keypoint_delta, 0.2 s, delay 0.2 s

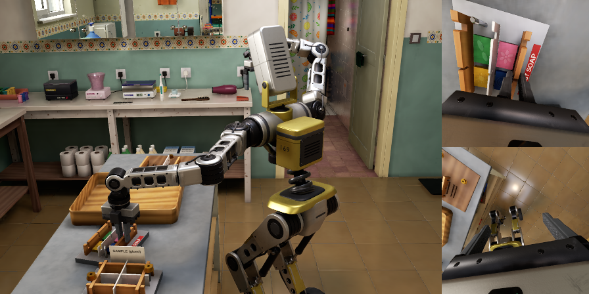R 151 467 2060, 0 100 0, 75 0 66, 110. L -338 780 1260, 0 100 0, 96 0 -28, 14. Base. Camera 831, -1 35 94, 100 3 0

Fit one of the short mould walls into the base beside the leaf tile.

L503452513505499498494499502 B500500500
